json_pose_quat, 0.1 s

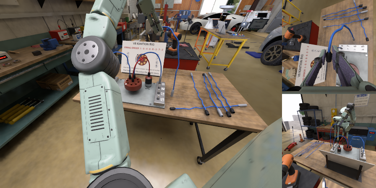R 720 -407 1283, 6 -61 -79, -74 51 -44, 18. Base. Head -29 41. Camera 230 -40 1352, 66 -36 -66, -48 -88 0
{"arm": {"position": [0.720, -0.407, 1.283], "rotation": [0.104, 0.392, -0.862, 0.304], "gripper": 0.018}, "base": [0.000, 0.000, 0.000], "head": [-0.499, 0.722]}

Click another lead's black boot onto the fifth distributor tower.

{"arm": {"rotation": [0.105, 0.392, -0.862, 0.304], "gripper": 0.000}, "head": [-0.498, 0.722]}
